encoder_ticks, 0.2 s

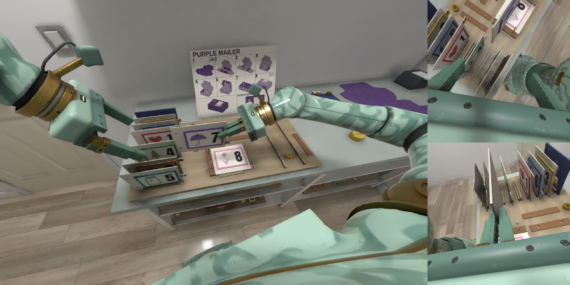R joints 51 72 -53 123 -69 46 -68, 424 -157 176, 18 89 -42, 98 -20 0, 4. L joints 121 44 -96 121 130 -73 16, 415 68 267, 8 -46 -88, -99 -17 0, 110. Torso joints 295. Base. Head -21 51. Camera 153 -28 505, 58 -22 -78, -36 -93 0
2628,2868,1441,3448,1262,2567,1270,4,3422,2549,957,3429,3531,1217,2232,110,295,0,0,2048,1809,2631

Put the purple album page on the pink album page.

2617,2889,1451,3383,1342,2684,1240,0,3422,2548,956,3428,3531,1216,2232,110,295,0,0,2048,1810,2631
